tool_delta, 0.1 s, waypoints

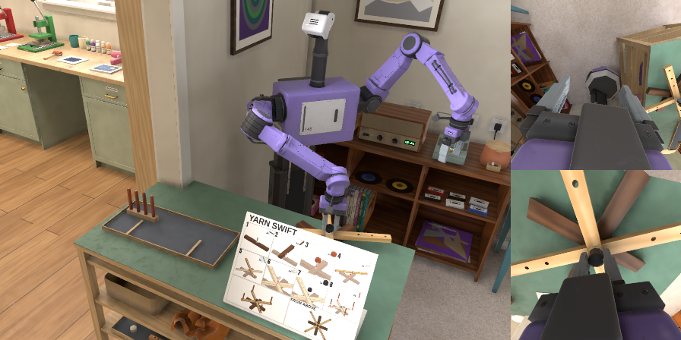R 309 986 1309, 0 100 0, 99 0 -14, 29. L 780 773 1504, 0 100 0, -78 0 -63, 94. Base. Camera 1075, 2 50 87, 100 -3 0

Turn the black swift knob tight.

R501499501500500559488 L500501499500500501500 B500500500
